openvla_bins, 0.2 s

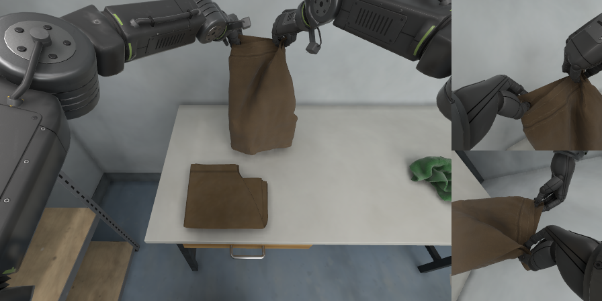R 171 -311 595, 28 4 96, -89 -36 27, 0, tips 14 37 103, 19 51 106, 0 48 106, -10 41 102, -23 42 92. L 40 -311 596, 39 30 87, -5 95 -30, 0, tips 9 -44 100, 18 -50 106, 1 -51 107, -11 -43 102, -24 -44 92. Base. Head 0 49. Camera 1503, 0 -66 -75

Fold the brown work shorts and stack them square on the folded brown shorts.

112 142 137 128 128 128 0 128 128 128 128 128 128 128 128 128 128 128 128 128 128 128 113 143 137 123 128 129 0 128 128 128 128 128 128 128 128 128 128 128 128 128 128 128 128 128 128 128 128
